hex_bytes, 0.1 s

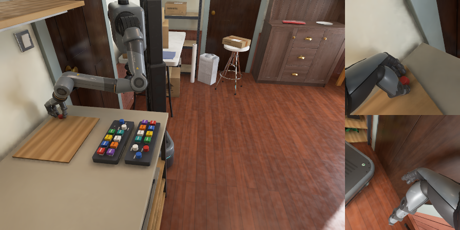R -395 900 1676, 23 97 8, -90 25 -35, 96, tips 17 -13 122, 29 106 123, 6 107 125, -18 107 121. L -603 639 897, -1 100 0, 96 1 -27, 34, tips 16 -21 124, 26 -71 124, 6 -72 124, -13 -40 67. Base. Camera 1468, 0 58 82, 100 -1 0

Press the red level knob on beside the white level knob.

8008008008008008000008008008008008008008008008008008008007FD80380A800800800A5B800800800800800800800800800800800800800800800
